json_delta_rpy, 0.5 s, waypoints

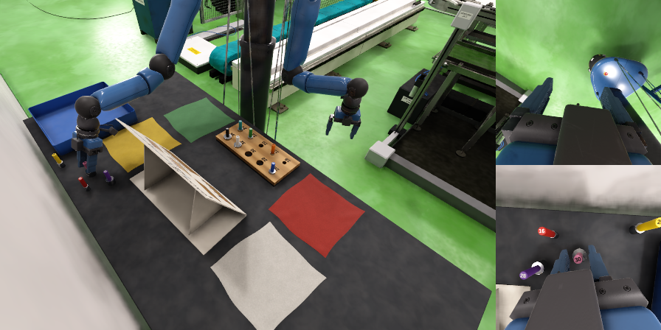R 674 -482 48, 43 -16 -89, -35 -94 1, 38. L 250 440 32, 0 0 -100, 0 -100 0, 94. Base. Camera 1181 192 786, -65 -11 -75, -20 98 3

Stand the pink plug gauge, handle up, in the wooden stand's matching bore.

{"right": {"position": {"x": 0.5, "y": 0.1, "z": -0.2}, "grip": 0.00}, "left": {"position": {"x": -0.2, "y": 0.1, "z": -0.2}}, "base": {"forward": 0.2, "left": 0.4, "turn_left": 0.0}}
